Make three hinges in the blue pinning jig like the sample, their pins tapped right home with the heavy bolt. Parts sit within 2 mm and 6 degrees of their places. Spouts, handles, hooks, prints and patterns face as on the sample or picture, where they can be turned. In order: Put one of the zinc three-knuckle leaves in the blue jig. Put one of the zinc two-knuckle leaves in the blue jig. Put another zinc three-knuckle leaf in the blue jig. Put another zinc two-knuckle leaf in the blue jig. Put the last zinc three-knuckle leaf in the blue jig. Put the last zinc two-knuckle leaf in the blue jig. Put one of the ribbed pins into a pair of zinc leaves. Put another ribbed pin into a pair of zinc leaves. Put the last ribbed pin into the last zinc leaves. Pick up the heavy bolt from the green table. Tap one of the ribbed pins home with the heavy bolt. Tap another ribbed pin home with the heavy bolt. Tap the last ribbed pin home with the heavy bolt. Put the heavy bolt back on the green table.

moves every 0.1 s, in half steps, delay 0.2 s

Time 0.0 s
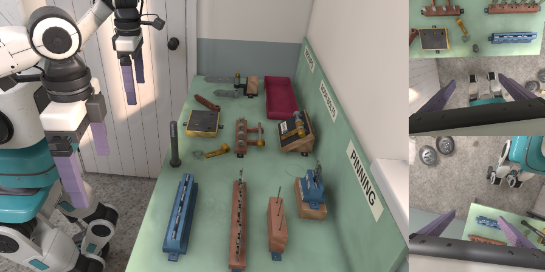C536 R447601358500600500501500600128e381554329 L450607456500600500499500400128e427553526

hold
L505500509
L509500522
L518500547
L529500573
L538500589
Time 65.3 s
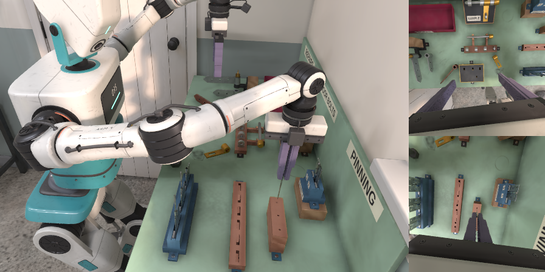C536 R549630394500600501599500486005e481580365 L513608503500600500498500400128e462565553

R412480531503500501500e467478438
R402490534
R402492534504500503500
R403492536504500503500
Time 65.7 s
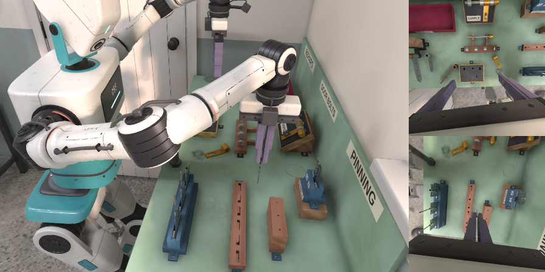C536 R531624400501600501599499487005e475575352 L513607503500600500498500400128e462565553

R403490536
R402490537504500503500
R403492536e478486480
R403492536504500503500e479482486
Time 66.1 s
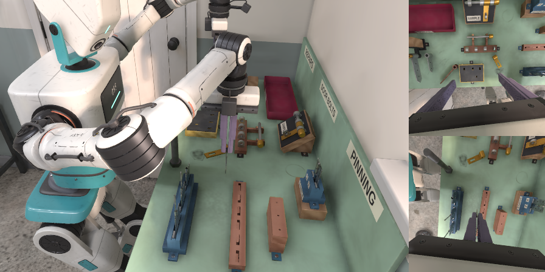C536 R510622408501600503599499487005e469574345 L513608503500600500498500400128e462565553

R405494535e482482492
R426508528e489492492
R455526517503500501500
R480528509
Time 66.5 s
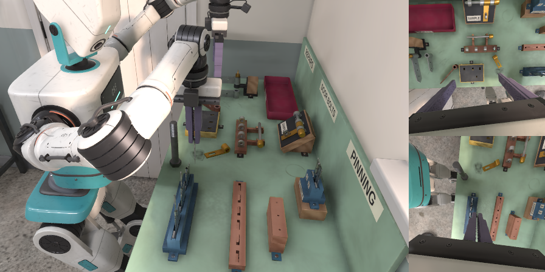C536 R491621414502600504599499487005e465570343 L512607503500600500498500400128e462565553

R495518503
R499510503501500502500
R501506502
R500504500
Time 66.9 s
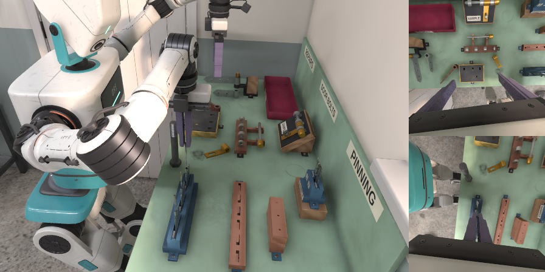C536 R488626416501600505599500487005e465572342 L513607503500600500498500400128e462565553

hold
hold
R502504499
R503508501
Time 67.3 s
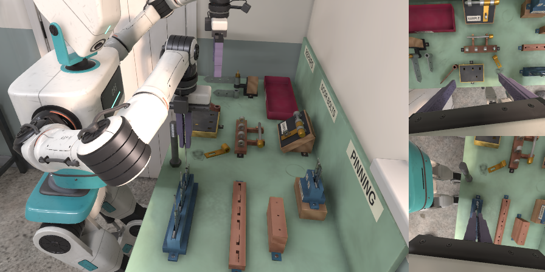C536 R488626416501600505599500487005e465572341 L513607503500600500498500400128e462565553

R501510502
R500510500
R500508500
hold
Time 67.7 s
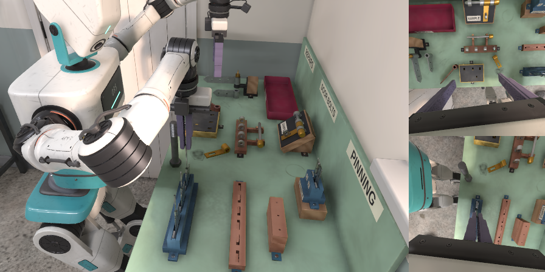C536 R488628416501600505599500487005e466573341 L512607503500600500498500400128e462565553

hold
R498510501496500502500
R499516503492500502500
R499522503490500503500
R498528501493498504500
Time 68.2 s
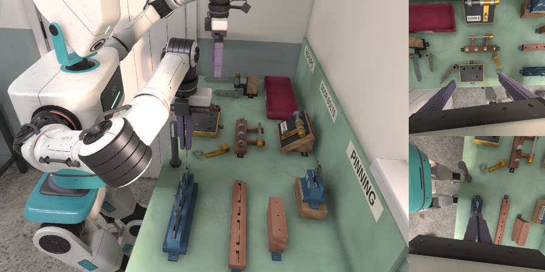C536 R488628416501600504599500487005e467572343 L512607503500600500498500400128e462565553

R498540501
R496550500
R497552499
R499548498
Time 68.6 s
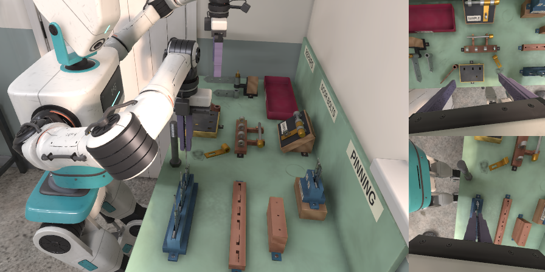C536 R488632417500600500599500487005e469573345 L512607503500600500498500400128e462565553

R501528497498500501500
R501510497
R501506497500500500500
hold
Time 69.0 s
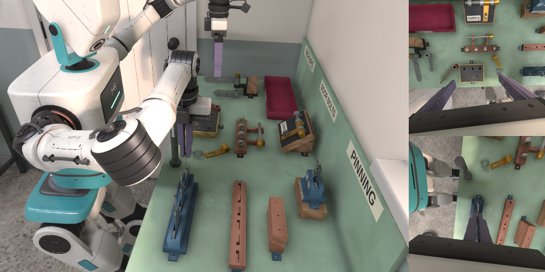C536 R488636417500600500599500487005e469575344 L512608503500600500498500400128e462565553

hold
hold
R500500500
hold
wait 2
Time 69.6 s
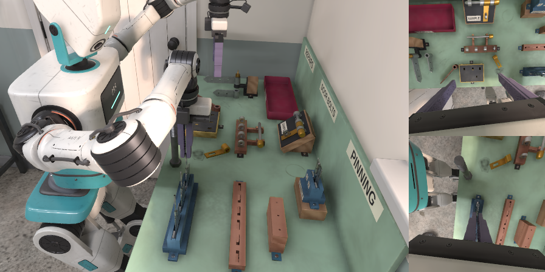C536 R488636417500600500599500487005e469575344 L513607503500600500498500400128e462565553

R500500500500500500540
R500500500500500500540
R500500500500500500540
R500500500500500500540
R500500500500500500540
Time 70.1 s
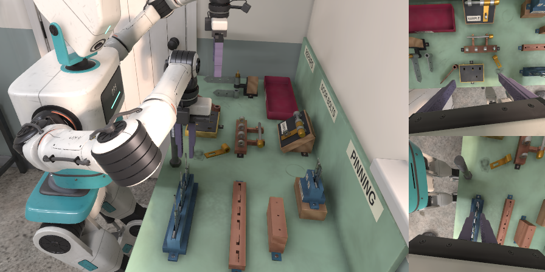C536 R488636417500600500599500487041e469575344 L513607503500600500498500400128e462565553

R500500500500500500539
hold
hold
hold
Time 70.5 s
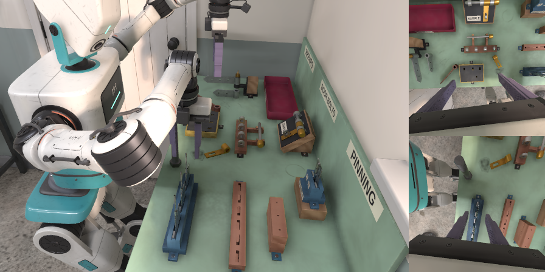C536 R488636417500600500599500487072e469575344 L513607503500600500498500400128e462565553

hold
hold
R500492500
R500480500
R496464518
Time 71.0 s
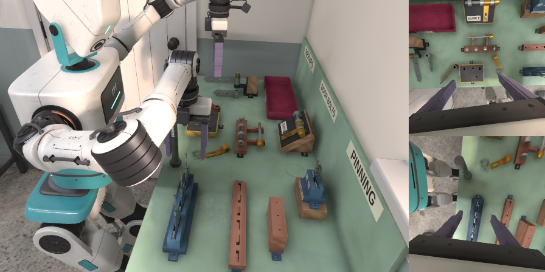C536 R488635417500600500599500487084e469575344 L513607503500600500498500400128e462565553

R488452541
R478462566
R474480584
R472490592
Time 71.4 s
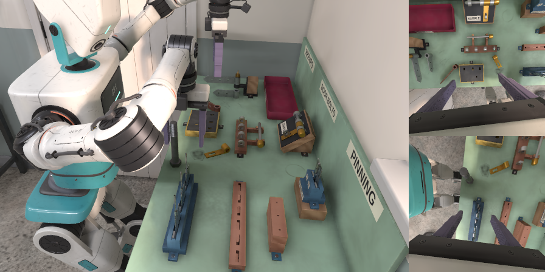C536 R485627425500600500599500487084e471569352 L512607503500600500498500400128e462565553

R470492593e516470585
R473498589
R475504581
R482514555
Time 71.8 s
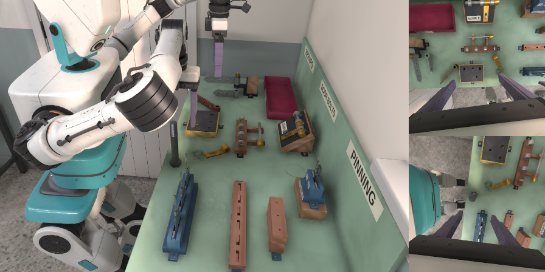C536 R479625445500600499599500487084e475563371 L512607503500600500498500400128e462565553

R491524525
R498520505
hold
hold
